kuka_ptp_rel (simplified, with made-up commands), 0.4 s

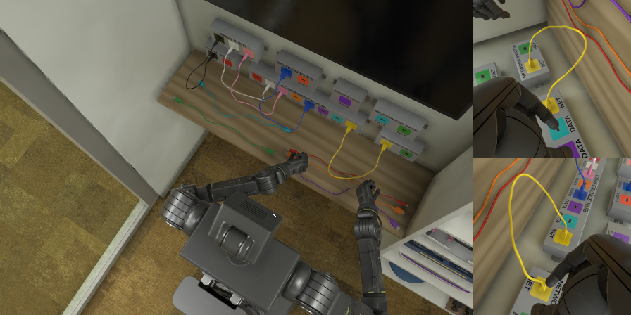R joints -1 44 -22 117 12 -30 -41, 521 -234 1011, 82 -32 -48, 37 93 1, 12, tips 13 22 104, 13 57 106, 5 36 63, -8 34 55, -18 33 49. L joints 8 22 -45 117 -19 -50 -28, 494 51 1007, 81 33 -48, -37 93 0, 12, tips 13 -22 104, 13 -57 105, 5 -37 62, -8 -34 55, -18 -33 50. Torso joints 878. Base. Camera -27 -133 2504, 25 24 -94, 53 -84 -7

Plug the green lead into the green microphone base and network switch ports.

R: PTP_REL {A1 -9.93, A2 -20.53, A3 2.31, A4 6.35, A5 -23.81, A6 -10.47, A7 3.34}
R: GRIP(13.2)
R: SET_thumb({thumb_x -1.1, thumb_y -0.7, thumb_z 0.0})
R: SET_index({index_x 0.0, index_y 1.3, index_z 0.6})
R: SET_ring({ring_x 0.0, ring_y -0.9, ring_z 1.0})
R: SET_little({little_x 0.9, little_y -0.1, little_z 1.5})
L: PTP_REL {A1 -9.72, A2 -2.96, A3 5.70, A4 3.33, A5 -11.75, A6 -7.01, A7 7.81}
L: GRIP(14.1)
